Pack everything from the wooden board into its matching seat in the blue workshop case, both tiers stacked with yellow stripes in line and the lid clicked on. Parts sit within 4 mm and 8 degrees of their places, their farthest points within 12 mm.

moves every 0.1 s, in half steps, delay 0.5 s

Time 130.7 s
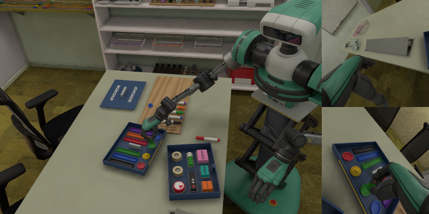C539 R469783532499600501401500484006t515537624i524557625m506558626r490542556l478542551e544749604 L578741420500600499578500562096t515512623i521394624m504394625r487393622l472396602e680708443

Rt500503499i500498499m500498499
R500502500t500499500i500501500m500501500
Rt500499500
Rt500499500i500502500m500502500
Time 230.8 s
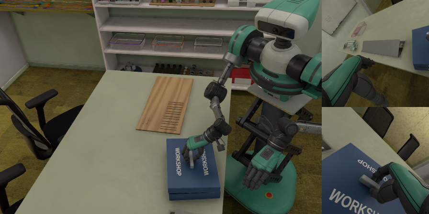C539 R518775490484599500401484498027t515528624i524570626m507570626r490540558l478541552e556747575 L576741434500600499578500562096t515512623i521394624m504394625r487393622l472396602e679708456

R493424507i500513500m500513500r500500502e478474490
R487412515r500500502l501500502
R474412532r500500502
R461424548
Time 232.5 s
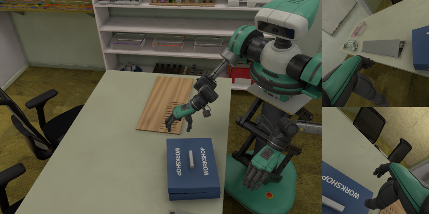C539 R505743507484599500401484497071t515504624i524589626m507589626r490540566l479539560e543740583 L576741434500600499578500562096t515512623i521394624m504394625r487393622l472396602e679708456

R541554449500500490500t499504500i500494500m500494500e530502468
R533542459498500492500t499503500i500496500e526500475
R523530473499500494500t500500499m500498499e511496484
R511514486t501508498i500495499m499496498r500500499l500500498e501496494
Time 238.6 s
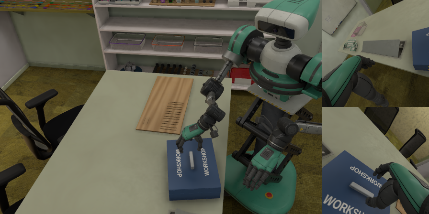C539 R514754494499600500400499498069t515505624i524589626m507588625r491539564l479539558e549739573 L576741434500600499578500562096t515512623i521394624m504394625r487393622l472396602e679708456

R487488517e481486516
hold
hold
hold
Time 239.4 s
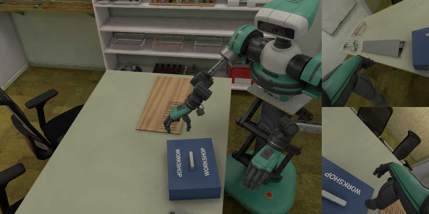C539 R504744506499600500400499498070t515504624i524589626m507589625r490540566l479539560e538735583 L576741434500600499578500562096t515512623i521394624m504394625r487393622l472396602e679708456

hold
hold
hold
hold
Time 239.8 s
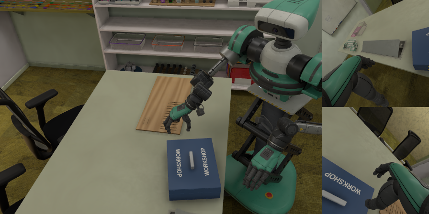C539 R504744506499600500400499498070t515504624i524589626m507589625r490540566l479539560e538735583 L576741434500600499578500562096t515512623i521394624m504394625r487393622l472396602e679708456

hold
hold
hold
hold
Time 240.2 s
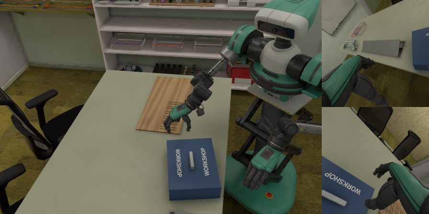C539 R504744506499600500400499498070t515504624i524589626m507589625r490540566l479539560e538735583 L576741434500600499578500562096t515512623i521394624m504394625r487393622l472396602e679708456

done
